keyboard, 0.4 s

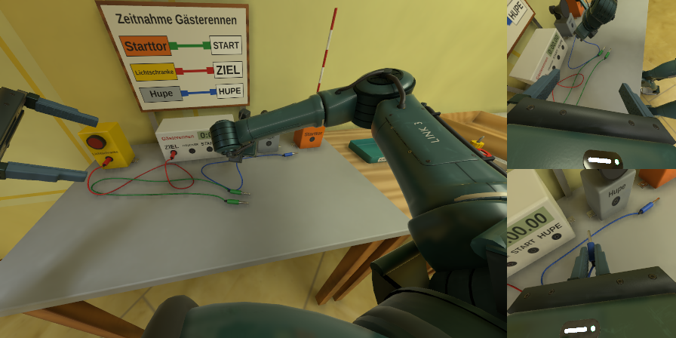R -34 316 490, 13 65 75, 99 0 -17, 12. L -295 152 255, 65 61 46, 27 38 -89, 110. Base. Camera 396, 0 62 78, 100 0 0

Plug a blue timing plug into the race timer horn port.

R> a44 f15 w1 q14 x12
